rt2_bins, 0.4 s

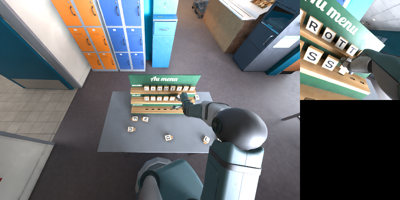R 350 573 134, 9 36 -93, 56 75 35, 0, tips 52 61 110, 21 42 64, 4 51 120. Base. Head 70 58. Camera -36 238 828, 18 50 -84, 94 -34 0

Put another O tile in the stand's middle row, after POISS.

0 135 134 120 126 130 127 255 128 128 128 128 128 128 128 128 128 128 128 128 128 128
